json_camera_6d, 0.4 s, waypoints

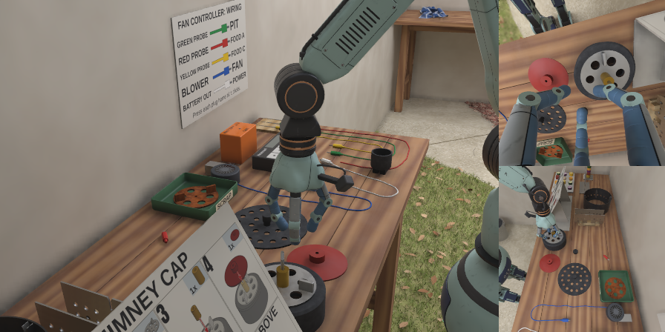R 84 110 882, 3 91 42, -93 18 -32, 40, tips 0 -28 147, 24 14 147, -24 14 147. Base. Camera 618, -4 -91 -42
{"arm": {"position": [0.084, 0.110, 0.882], "rotation": [0.359, 0.381, -0.852, -0.933, 0.175, -0.315], "gripper": 0.040, "thumb": [0.000, -0.028, 0.147], "index": [0.024, 0.014, 0.147], "middle": [-0.024, 0.014, 0.147]}, "base": [0.000, 0.000, 0.000]}

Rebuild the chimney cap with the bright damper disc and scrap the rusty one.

{"arm": {"position": [0.133, 0.132, 0.988], "rotation": [0.754, 0.256, -0.605, -0.656, 0.338, -0.675], "gripper": 0.040, "thumb": [0.000, -0.028, 0.147], "index": [0.024, 0.014, 0.147], "middle": [-0.024, 0.014, 0.147]}, "base": [0.000, 0.000, 0.000]}
